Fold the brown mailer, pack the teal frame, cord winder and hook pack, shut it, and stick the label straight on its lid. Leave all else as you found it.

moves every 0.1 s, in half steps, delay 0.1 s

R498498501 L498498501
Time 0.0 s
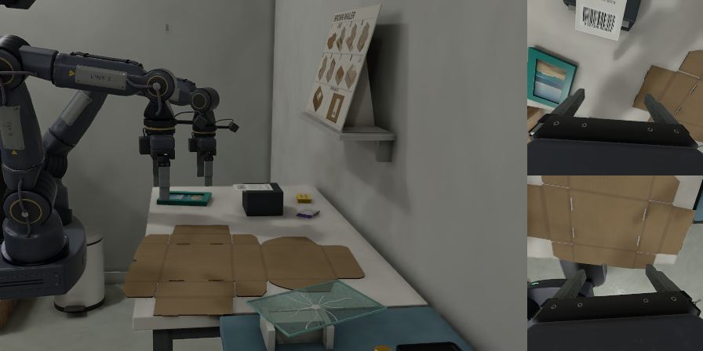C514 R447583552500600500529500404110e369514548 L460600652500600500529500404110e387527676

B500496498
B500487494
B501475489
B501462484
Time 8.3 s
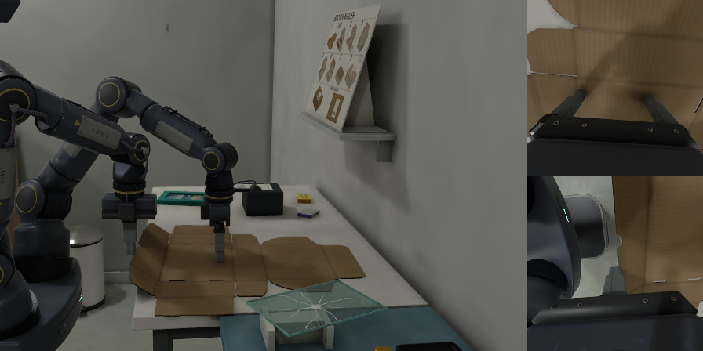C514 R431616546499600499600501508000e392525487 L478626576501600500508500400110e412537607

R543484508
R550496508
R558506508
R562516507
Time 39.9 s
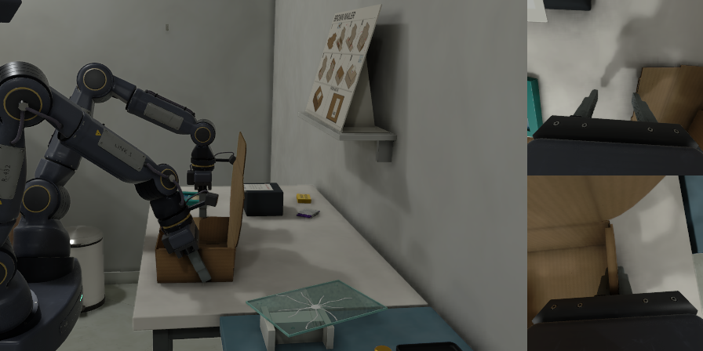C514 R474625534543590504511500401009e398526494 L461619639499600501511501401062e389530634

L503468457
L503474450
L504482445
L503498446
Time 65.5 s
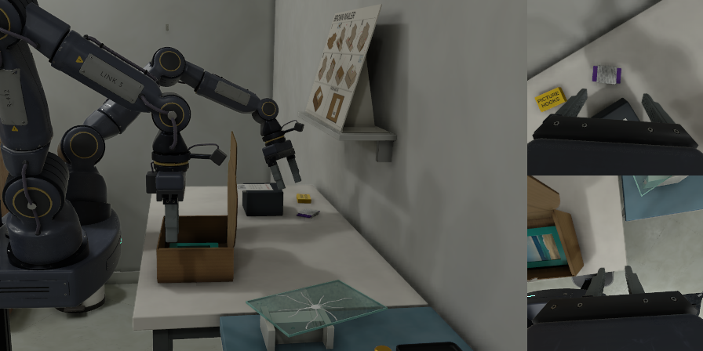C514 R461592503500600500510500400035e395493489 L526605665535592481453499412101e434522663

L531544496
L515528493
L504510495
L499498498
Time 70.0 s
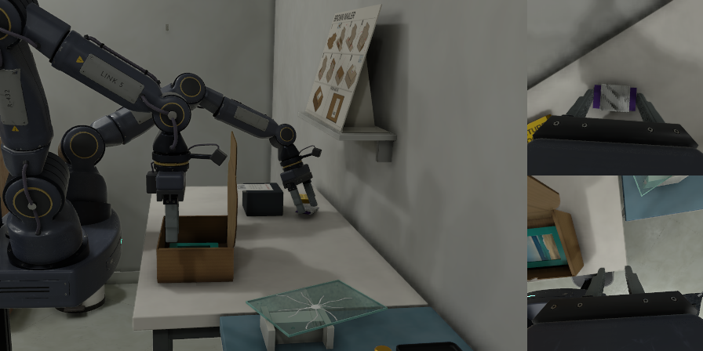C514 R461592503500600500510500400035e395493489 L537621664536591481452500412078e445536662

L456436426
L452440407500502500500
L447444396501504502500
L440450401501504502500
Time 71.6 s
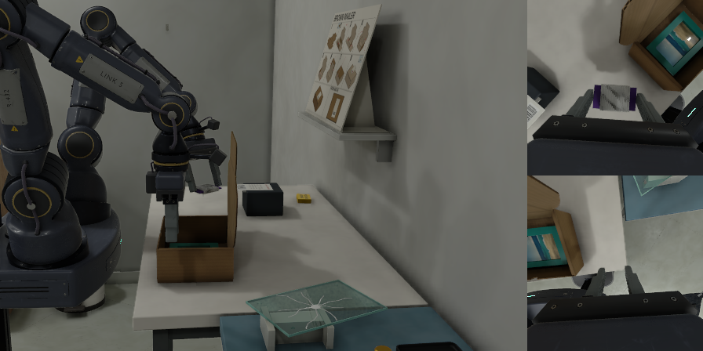C514 R461592503500600500510500400035e395493489 L462598622528593474430501429078e387493649

L476502382498538501500
L506502377498536501500
L522502373497536499500
L526502371496536501500
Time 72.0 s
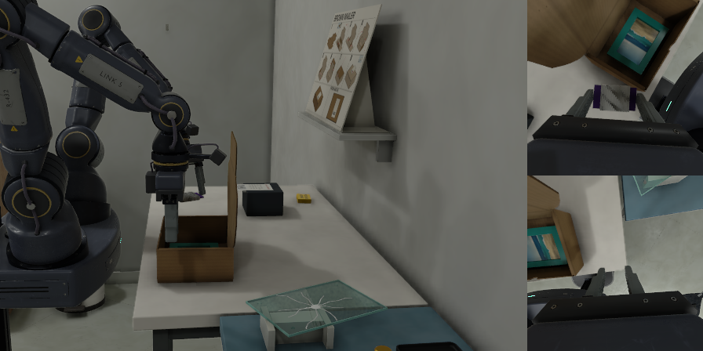C514 R461592503500600500510500400035e395493489 L455599600520593468415501448078e392494648

L525502374497534499500
L524502375497534499500
L521502386496532498500
L520502399496528498500
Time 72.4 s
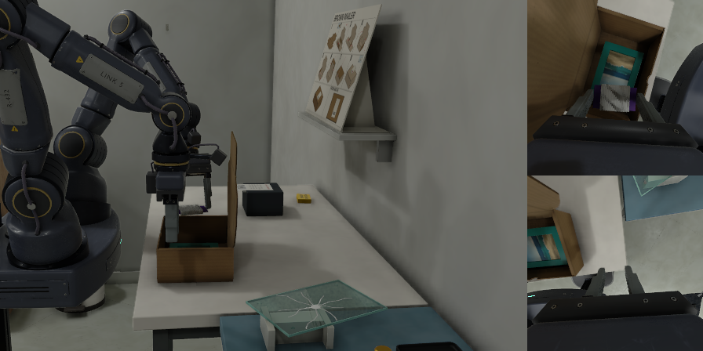C514 R461592503500600500510500400035e395493489 L461600570510592462403500474078e418498639

L516500418497522499500
L511500436497518499500
L506500465
hold
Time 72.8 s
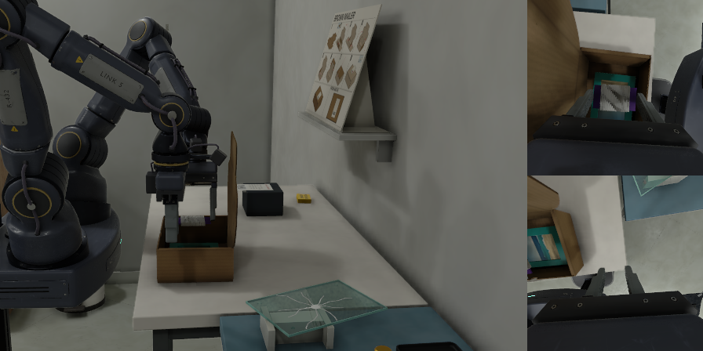C514 R461592503500600500510500400035e395493489 L464600555505591460401500488078e427501633

L498498501500500500500
hold
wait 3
L499498503
hold
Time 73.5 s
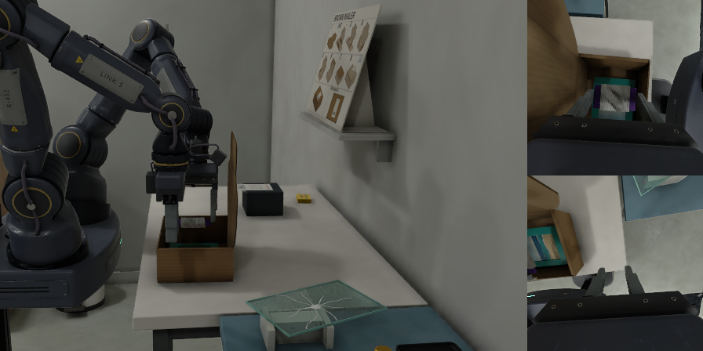C514 R461592503500600500510500400035e395493489 L464600554504591460401500489078e428502632

L498498504
hold
hold
hold
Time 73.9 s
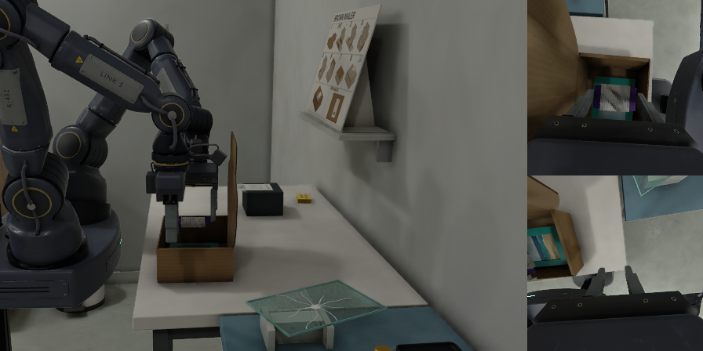C514 R461592503500600500510500400035e395493489 L464600554504591460401500489078e427502632

L500518500
L501536502500502500500
L501554502
L499560503
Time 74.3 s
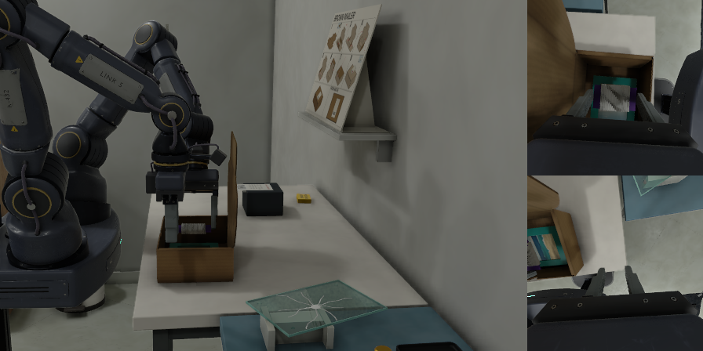C514 R461592503500600500510500400035e395493489 L465605554504591460401500490078e430503631

L498562501
L497556499
L498546501
L497532502499500498511
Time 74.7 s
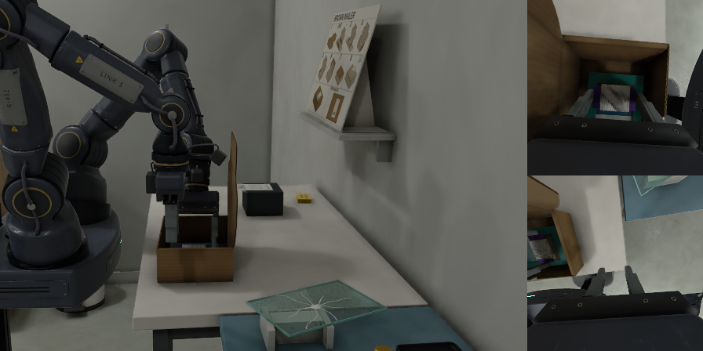C514 R461592503500600500510500400035e395493489 L465619554504591460401500490078e438509627

L497516502
L498504501
hold
hold
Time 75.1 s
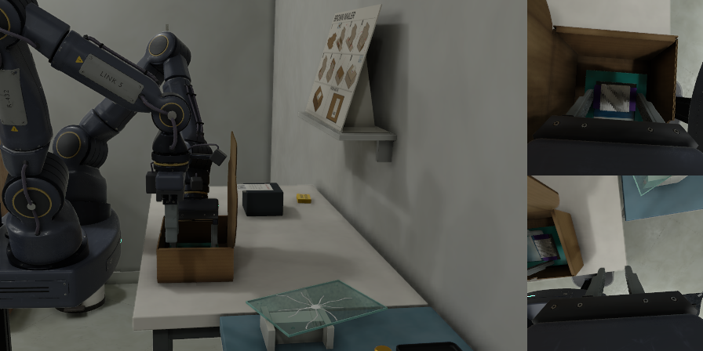C514 R461592503500600500510500400035e395493489 L465621554504591459400500490080e439510626

hold
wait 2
L498468501
L498436504
L497406514
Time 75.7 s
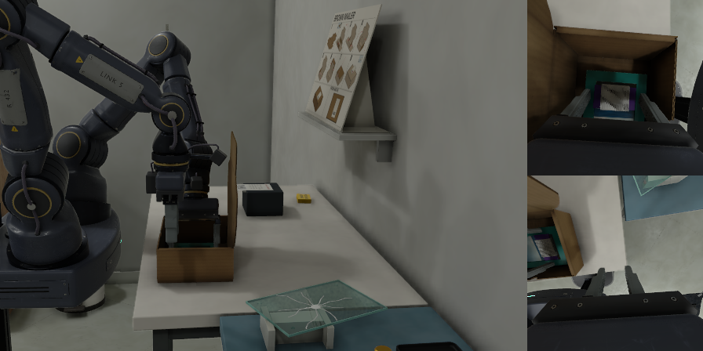C514 R461592503500600500510500400035e395493489 L465617554504591459401500490089e436507629

L494404530500498500503
L491420568503484501500
L487450604504472499500
L484478625504466499500
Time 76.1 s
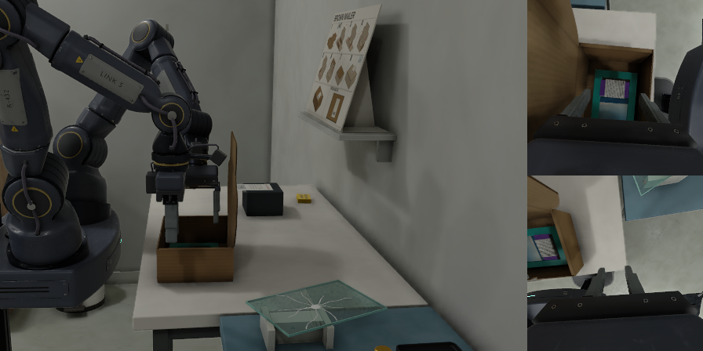C514 R461592503500600500510500400035e395493489 L464601561506592460401501486089e424501637

L482492633504466499500
L483500635506468501500
L484500632504470499500
L485500631504468499500
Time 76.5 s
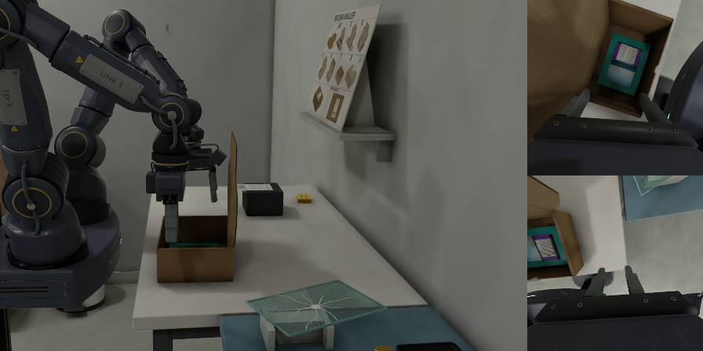C514 R461592503500600500510500400035e395493489 L461598588515593466407502463092e404496647

L491500632504468499500
L507500632504468499500
L524500632502466499500
L546500625499466496500
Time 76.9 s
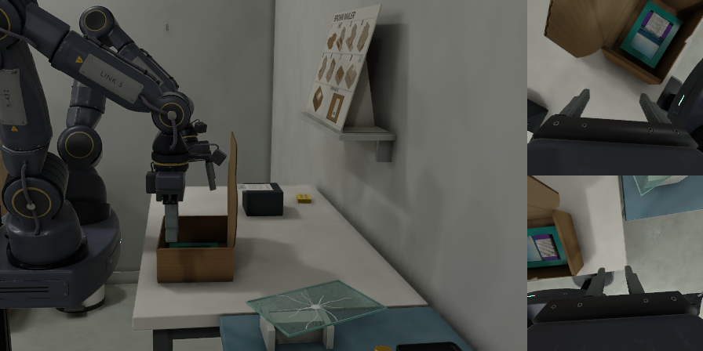C514 R461592503500600500510500400035e395493489 L460598615523593472418503443092e388494650

L561500615498468494500
L574500610498468494500
L579500606497468495500
L583498609496468493500
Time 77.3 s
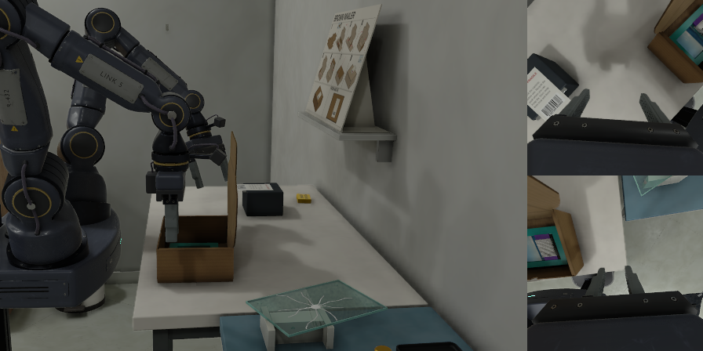C514 R461592503500600500510500400035e395493489 L473598643533592478436505423092e394496654

L581498610497468492500
L583498609497468492500
L580498605497468492500
L579498603497468492500
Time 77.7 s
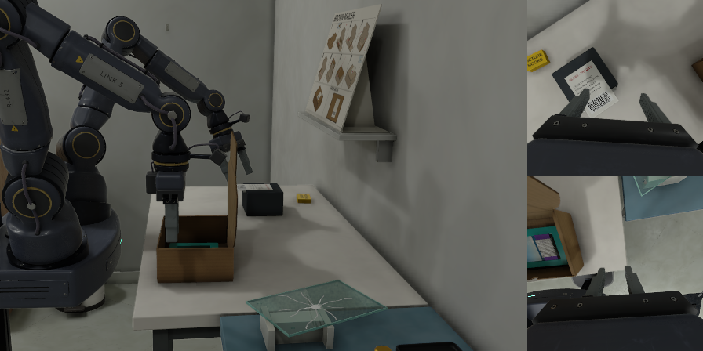C514 R461592503500600500510500400035e395493489 L491598665541590484455504411092e405502660

L580498605497468492500
L579498606496468493500
L581500607496468493500
L583508601497468492500
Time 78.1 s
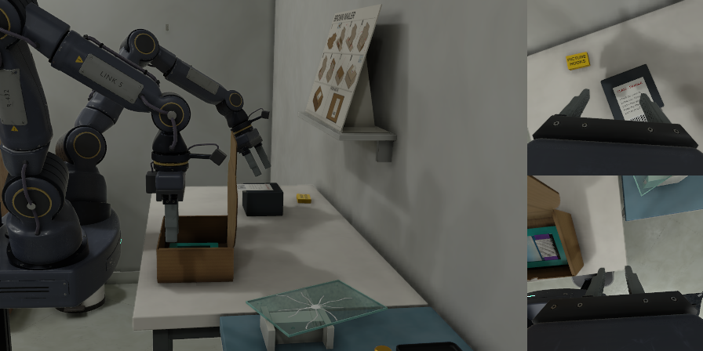C514 R461592503500600500510500400035e395493489 L507598688548587491477503403092e417512666

L583520591497466492500
L577540567497472492500
L566554536498482494500
L552558514498490494500
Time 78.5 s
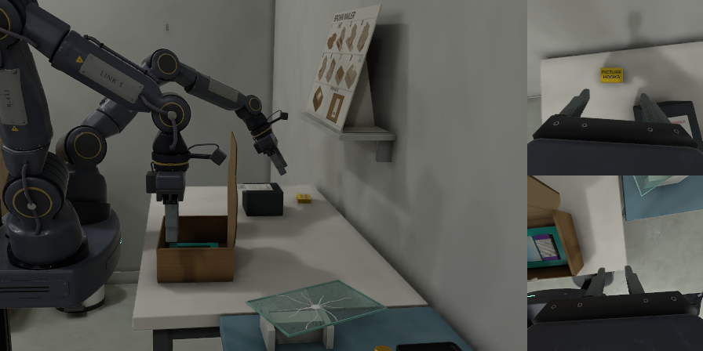C514 R461592503500600500510500400035e395493489 L524604705553585500497501400092e431526670

L536546500498494497500
L518528498499496498500
L505508497
hold
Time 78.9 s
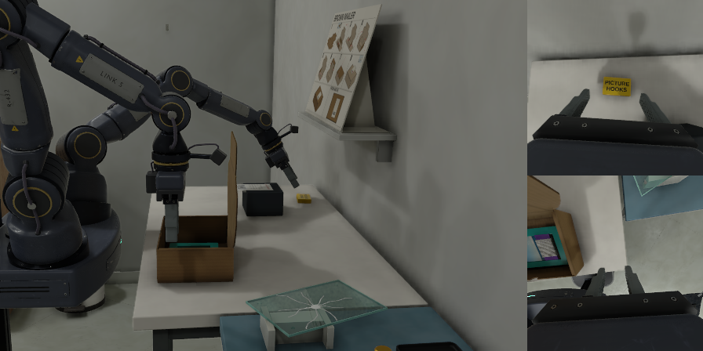C514 R461592503500600500510500400035e395493489 L530613706554584500502500400092e435532671

hold
hold
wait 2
L499496496
hold
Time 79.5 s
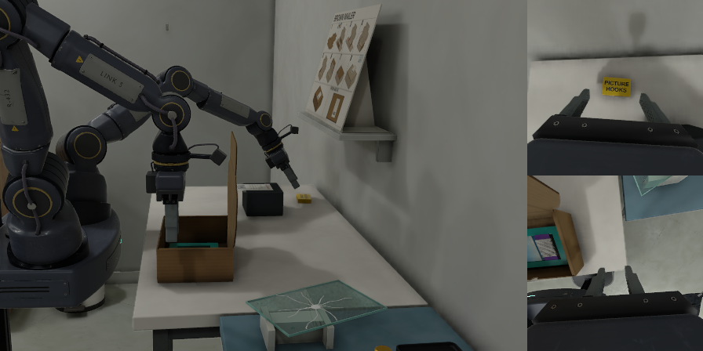C514 R461592503500600500510500400035e395493489 L530613706554584501502500400092e435532671

hold
hold
L509514499
L518532498
L525544498499498498500
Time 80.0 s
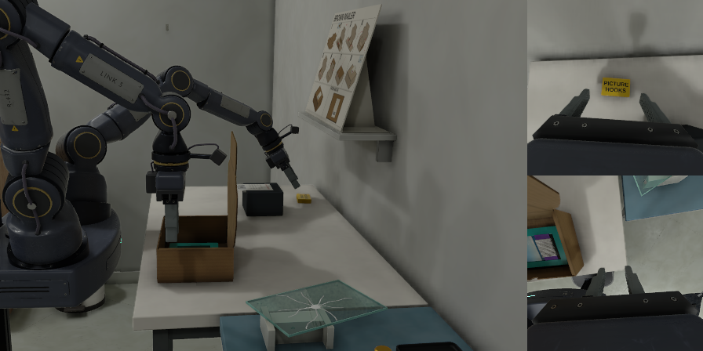C514 R461592503500600500510500400035e395493489 L531613705554584501502500400092e436533671

L525538498
L523534499
L518526498
L509514499
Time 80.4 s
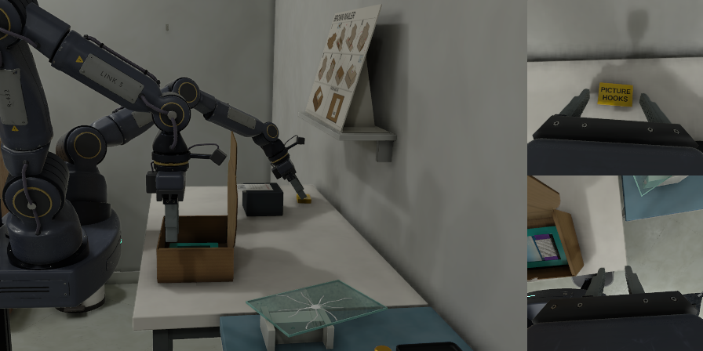C514 R461592503500600500510500400035e395493489 L537623705555584501502499400092e442543671

hold
hold
L497496499502500499497
hold
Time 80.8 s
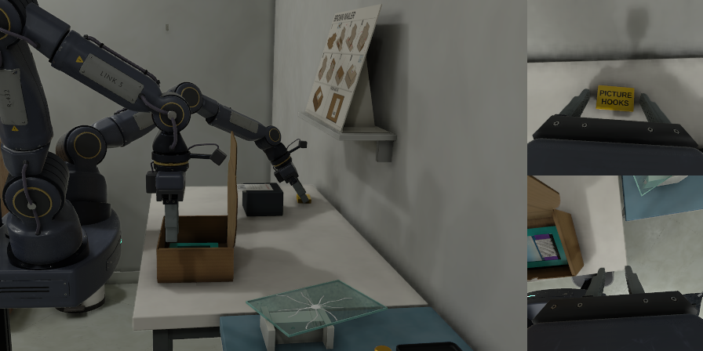C514 R461592503500600500510500400035e395493489 L538624705555584501502500400092e442543671

hold
hold
L497498499500500500497
hold
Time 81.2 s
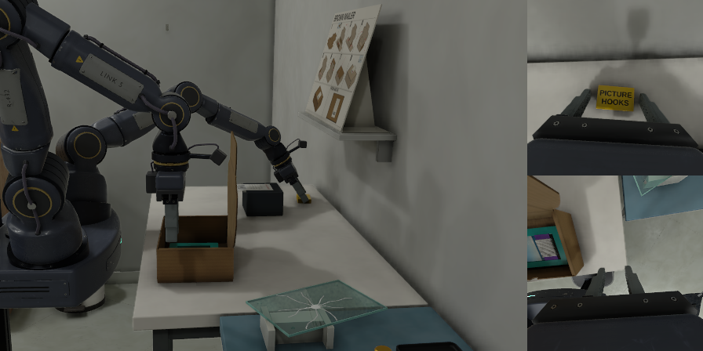C514 R461592503500600500510500400035e395493489 L538624705555583501502500400089e442543671

L497498499500500500497
hold
L499498498500500500497
hold
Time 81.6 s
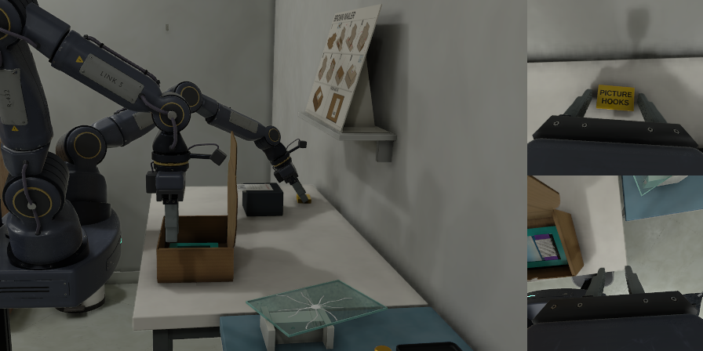C514 R461592503500600500510500400035e395493489 L538624705555583501502500400083e442543671

L499498498500500500497
hold
L497498499500500500497
hold
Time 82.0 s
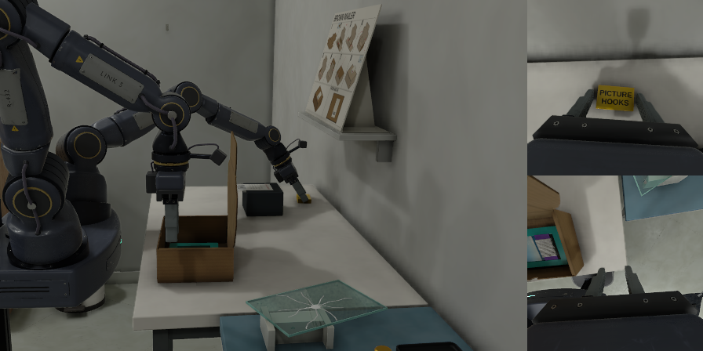C514 R461592503500600500510500400035e395493489 L538624705555584501502500400077e442543671

L499498498500500500497
hold
L499498498500500500497
hold
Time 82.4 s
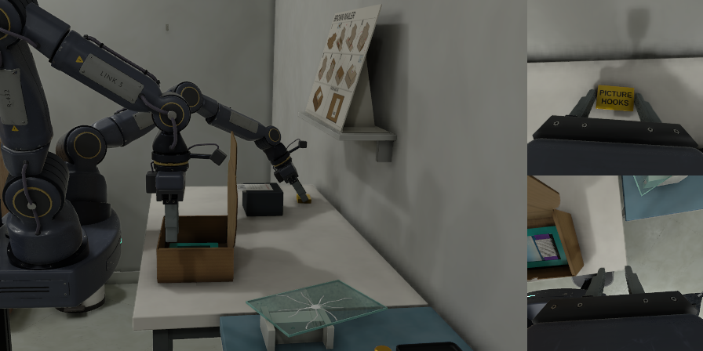C514 R461592503500600500510500400035e395493489 L538624705555584501502500400068e442543671

L498498501500500500497
hold
hold
L499498498500500500497
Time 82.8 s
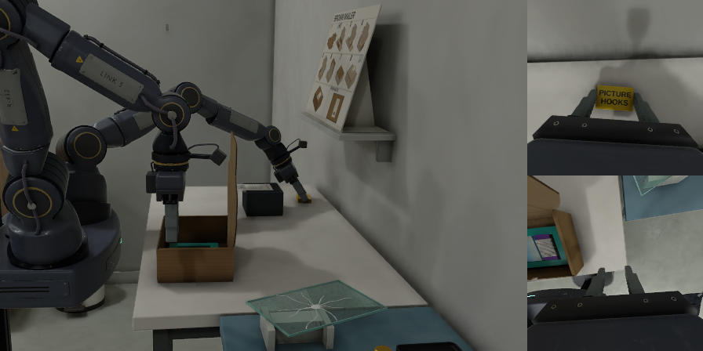C514 R461592503500600500510500400035e395493489 L538624705555584501502500400066e442543671

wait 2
L484478498500504500500
L470456498501506502500
L457430500502510503500
L446422494502512503500
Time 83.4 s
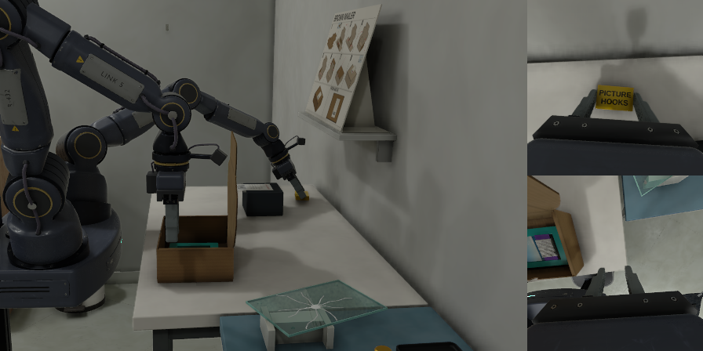C514 R461592503500600500510500400035e395493489 L534619705554584500500500400065e438536671

L432412484503516505500
L422418468502518506500
L414432441503526508500
L412458419503534508500
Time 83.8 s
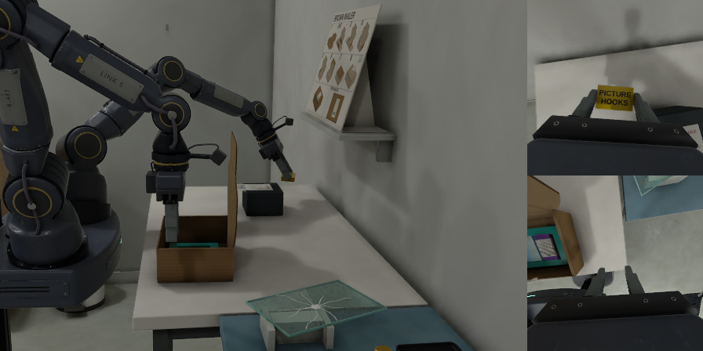C514 R461592503500600500510500400035e395493489 L522604702552586496490502401065e428523670

L415480403503536508500
L417494399501534509500
L419498393500534507500
L419500393500534507500
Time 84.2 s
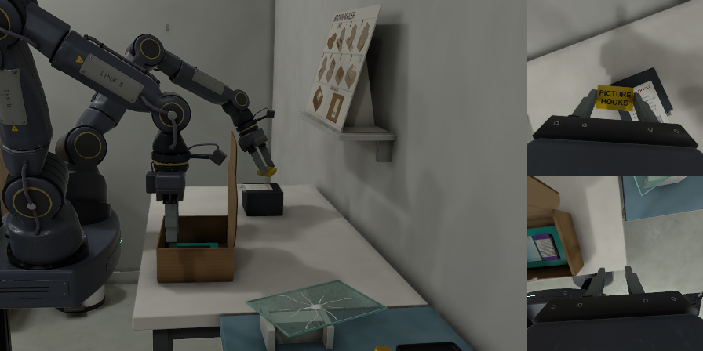C514 R461592503500600500510500400035e395493489 L505598684545588487467503406065e414509666

L420500395502534506500
L417500391502534506500
L420500392498534504500
L422500395497532502500
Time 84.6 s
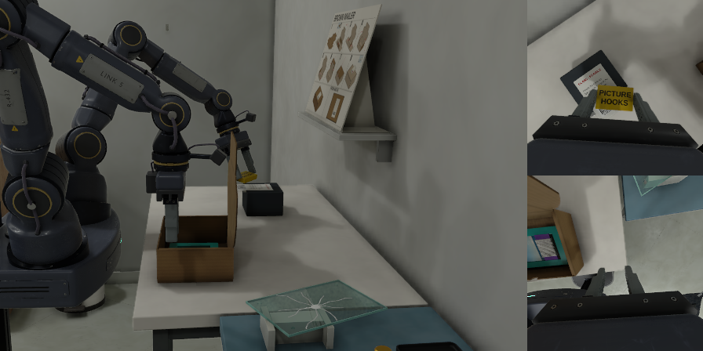C514 R461592503500600500510500400035e395493489 L486598659536590477443502418065e401500659

L420500395497532502500
L417498391497534502500
L422498391497534502500
L431500390496534501500
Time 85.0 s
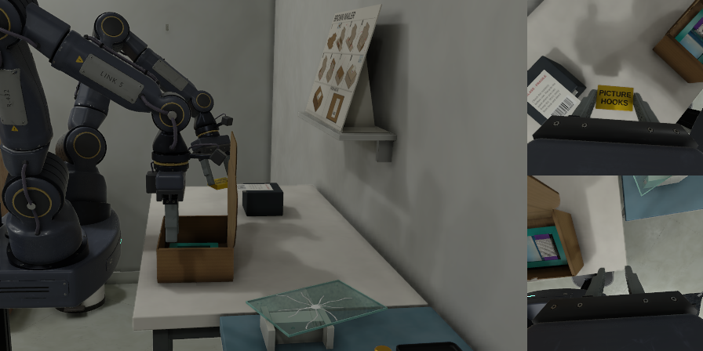C514 R461592503500600500510500400035e395493489 L472598640530590469427500431065e393497655

L444500384496534501500
L459502379494536499500
L480502374493534497500
L495502372491534497500
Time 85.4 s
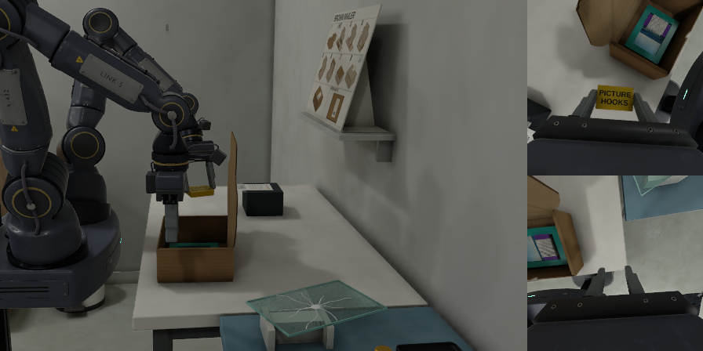C514 R461592503500600500510500400035e395493489 L460599613520589459411499454065e393495652

L509502370491532497500
L514502374491530497500
L515502380492528495500
L513500396492526495500
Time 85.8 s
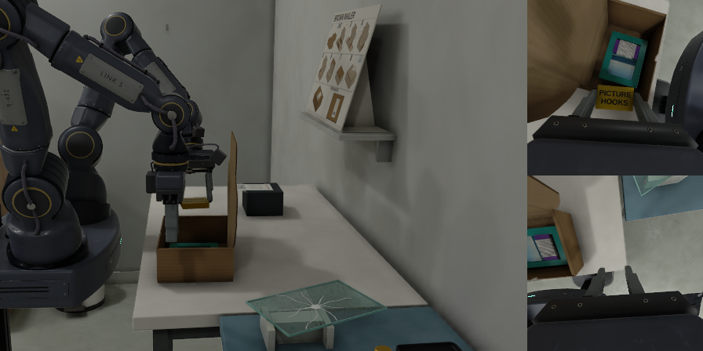C514 R461592503500600500510500400035e395493489 L461600587511586451403499475065e409499651

L511500414493522497500
L507500438495514496500
L503500465498508497500
hold
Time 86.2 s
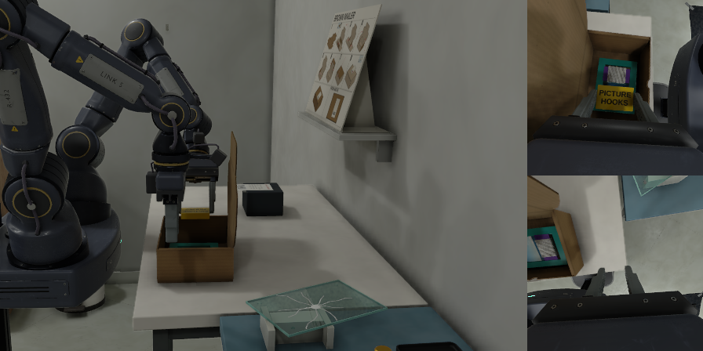C514 R461592503500600500510500400035e395493489 L464600570507584446401501489065e420502647

hold
hold
hold
hold
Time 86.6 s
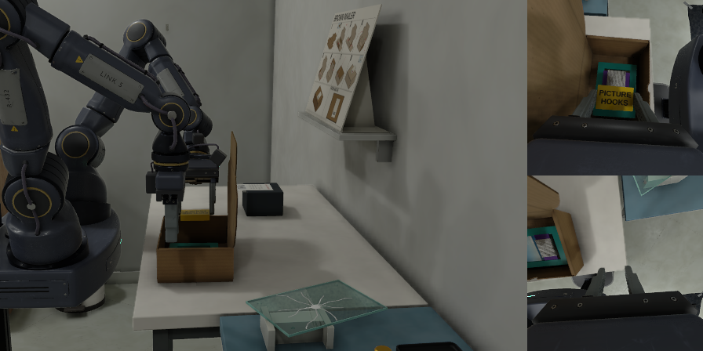C514 R461592503500600500510500400035e395493489 L464600570506584446401501489065e420502647

L499500503
hold
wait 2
L496516501
L496536501500498500500
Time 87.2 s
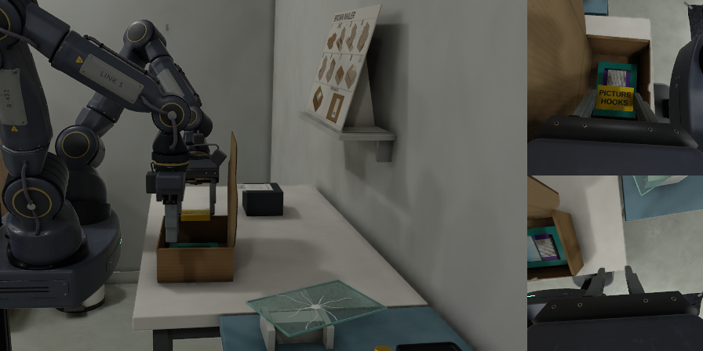C514 R461592503500600500510500400035e395493489 L464600570506584446401501489065e421502648

L496554501
L498562501
L498560501
L498558501
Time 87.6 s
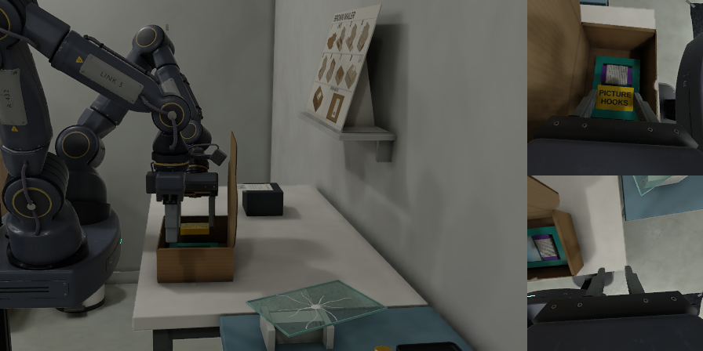C514 R461592503500600500510500400035e395493489 L464612570507584446401500489065e430508647

L498544501
L498532501500500500511
L498516501
hold
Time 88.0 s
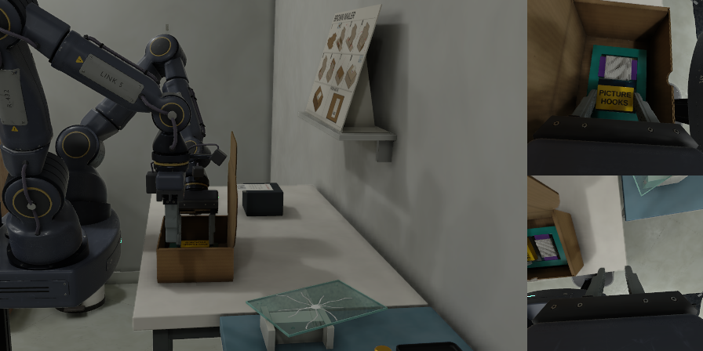C514 R461592503500600500510500400035e395493489 L464620570506584446401500488065e435512646

hold
hold
L497500499
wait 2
R514498477502496499530 L497472499
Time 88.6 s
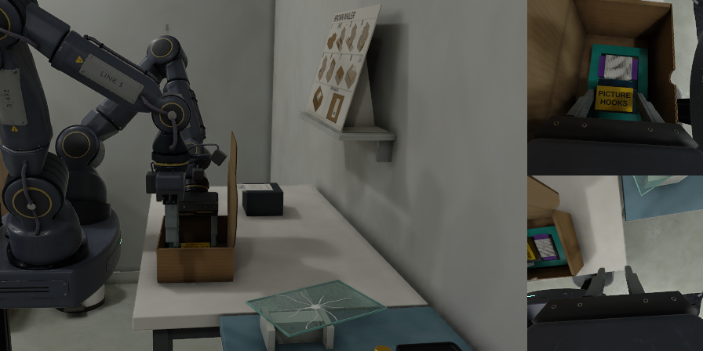C514 R461592503500600500510500400035e395493489 L464621570507584446401500488076e435512646

R530498454504494499500 L497442502e454464503
R544492443507490500500 L498416508e432454509
R554482451510482501500 L495408522497500499475e420456521
R554468491519466497500 L491420556493500500500e412472548
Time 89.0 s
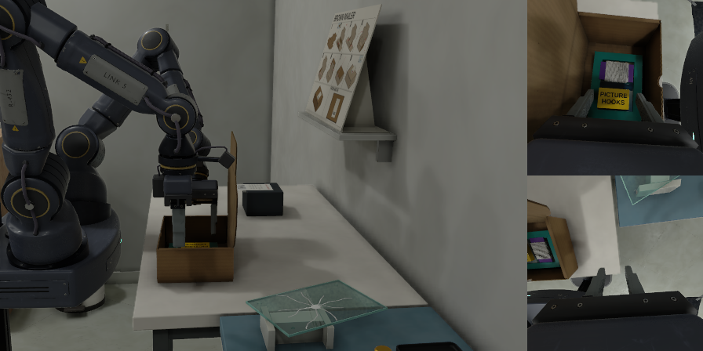C514 R466591496500600503514503401035e399493490 L463611571507584446401500488076e427506647

R546456542529452493500 L485446591487502499500
R538444580535444492500 L483474614486502500500
R536438596537442490500 L482490619484500498500
R531446587534444483500 L484498618484500498500
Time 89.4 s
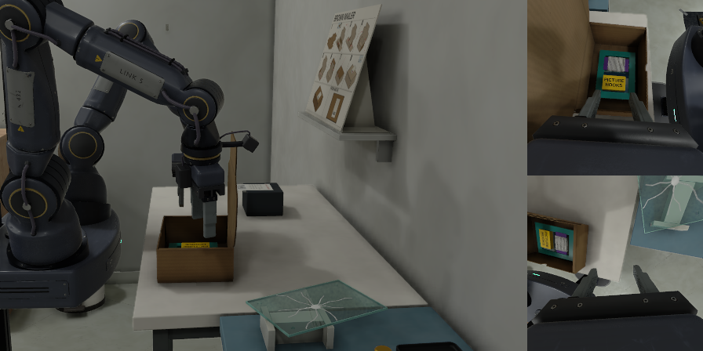C514 R477581504499597525548522415065e407494491 L461599590507579439401500489051e405503661

R525456572536446474500 L487498619484502498500
R521464558537450469500 L508492614486502500500
R520468553539452468500 L533486605484502498500
R519468552538452466500 L567476585484500498500
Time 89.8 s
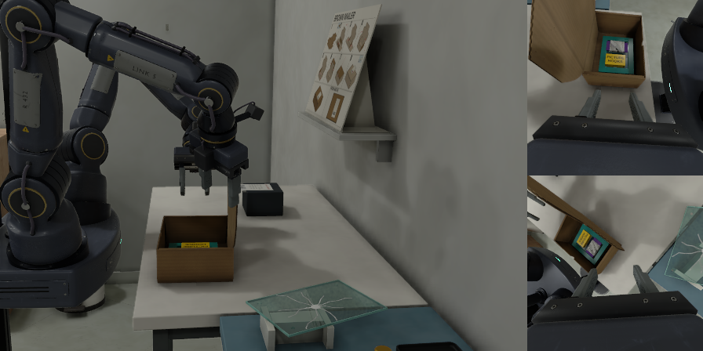C514 R482573517501589546576529442065e408494490 L460598611508573432401501489051e398504666

R517468551538452466500 L591470563484500498500
R514468548538452466500 L603466541486500500500
R514468548536452467500 L605464529487500499500
R512468545534454468500 L598466522489500498500
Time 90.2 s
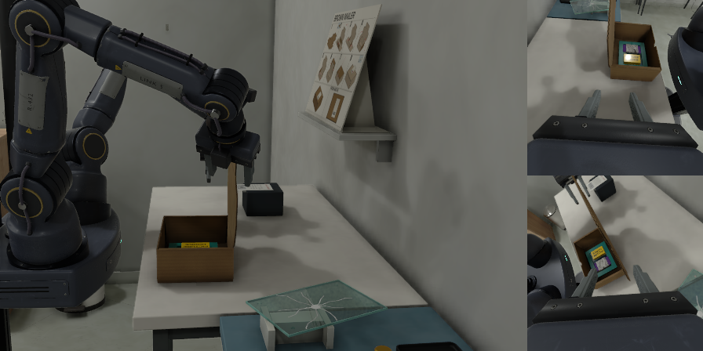C514 R487567528501573568596519479065e413495489 L477592626508565424401500490051e406513674

R510470541533458469500 L587470520490500499500
R505480526521474481500 L568478516490500499500
L550482511
R497498499502498499500 L528488506496500498500
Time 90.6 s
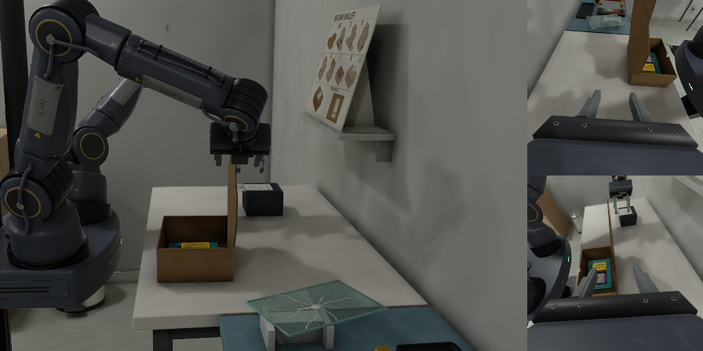C514 R489561536492557581600500510065e421498488 L497586631508558419400500490051e419523677

hold
hold
hold
hold
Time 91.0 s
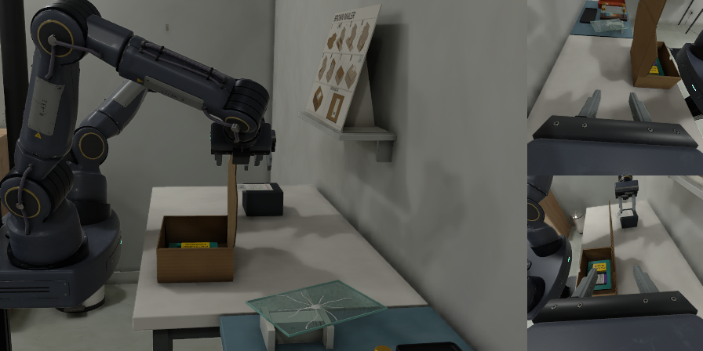C514 R489561536492557582599500510065e421499488 L499585631508557418400500490051e420524677

hold
R496498501 L498498497
hold
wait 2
B497497501
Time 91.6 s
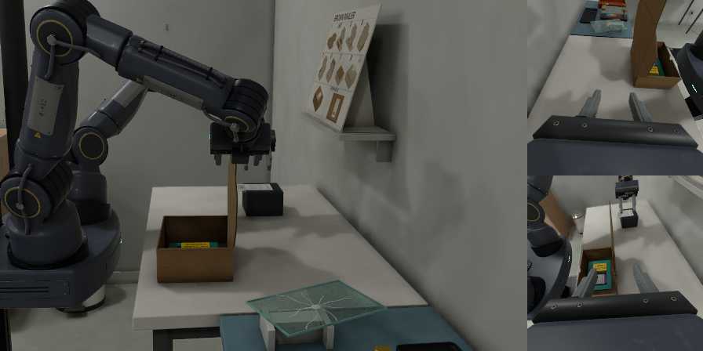C514 R489561536492557582600500510065e421498488 L499585631508557418400501490051e420524677

B488488502
B476478504
B468470505
B468470505
